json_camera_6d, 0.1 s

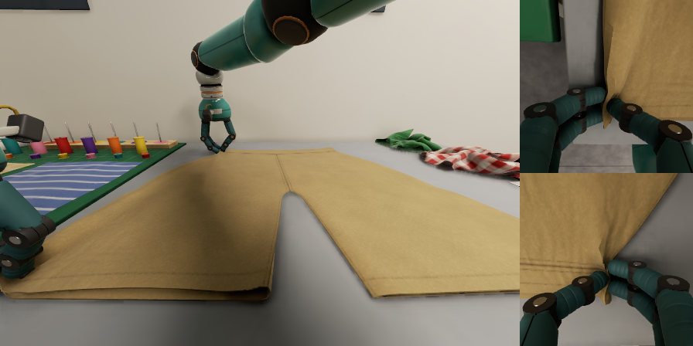R -124 -79 546, 2 86 52, -100 2 0, 0, tips 0 -7 142, 12 10 145, -12 9 144. L -236 87 162, 4 92 39, 100 -4 0, 0, tips 0 9 142, 12 -8 144, -12 -8 144. Base. Head -20 23. Camera 918, 0 -92 -39
{"right": {"position": [-0.124, -0.079, 0.546], "rotation": [0.013, 0.515, -0.857, -1.000, 0.024, 0.000], "gripper": 0.000, "thumb": [0.000, -0.007, 0.142], "index": [0.012, 0.010, 0.145], "middle": [-0.012, 0.009, 0.144]}, "left": {"position": [-0.236, 0.087, 0.162], "rotation": [-0.015, -0.389, 0.921, 0.999, -0.045, -0.002], "gripper": 0.000, "thumb": [0.000, 0.009, 0.142], "index": [0.012, -0.008, 0.144], "middle": [-0.012, -0.008, 0.144]}, "base": [0.000, 0.000, 0.000], "head": [-0.351, 0.400]}

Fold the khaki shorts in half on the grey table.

{"right": {"position": [-0.123, -0.078, 0.547], "rotation": [0.013, 0.515, -0.857, -1.000, 0.025, 0.000], "gripper": 0.000, "thumb": [0.000, 0.001, 0.139], "index": [0.012, 0.002, 0.142], "middle": [-0.012, 0.002, 0.142]}, "left": {"position": [-0.237, 0.089, 0.162], "rotation": [-0.015, -0.387, 0.922, 0.999, -0.042, -0.001], "gripper": 0.000, "thumb": [0.000, -0.010, 0.132], "index": [0.012, 0.006, 0.138], "middle": [-0.012, 0.006, 0.137]}, "base": [0.000, 0.000, 0.000], "head": [-0.351, 0.401]}
